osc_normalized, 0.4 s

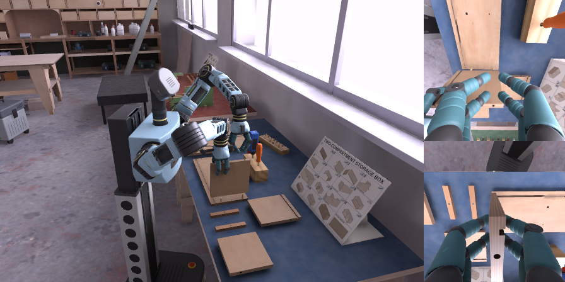R 327 -53 1028, 1 2 -100, -38 92 2, 7, tips 18 -10 129, 19 13 130, -19 13 130, -19 -10 130. L 404 59 1089, 5 -14 -99, 92 38 0, 12, tips 19 14 131, 19 -14 131, -19 -14 132, -19 14 131. Base. Camera 457 -1217 1735, -13 89 -43, 99 14 -1

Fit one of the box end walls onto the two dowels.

[-0.005, -0.002, -0.021, 0.017, -0.003, 0.002, 1.00, 0.000, 0.000, 0.000, 0.000, 0.000, 0.000, 0.000, 0.000, 0.000, 0.000, 0.000, 0.000, 0.001, 0.000, -0.005, 0.000, 0.000, 0.000, 0.79, 0.000, 0.000, 0.000, 0.000, 0.000, 0.000, 0.000, 0.000, 0.000, 0.000, 0.000, 0.000, 0.000, 0.000, 0.000]
